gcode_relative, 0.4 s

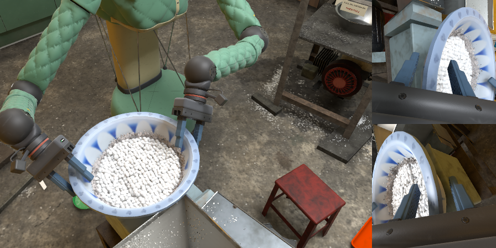R 703 -737 795, 74 27 -62, -22 -77 -60, 50. L 790 -456 799, 45 -64 -63, -25 -76 60, 50. Camera 1216 -848 1496, -51 46 -73, 67 74 0

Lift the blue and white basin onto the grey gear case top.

T1 G91 G1 X-22.6 Y-8.4 Z20.5 A0.0 B-0.2 C-0.2 S106.8
T2 G91 G1 X-13.9 Y18.5 Z20.5 A0.2 B0.3 C-0.1 S106.9
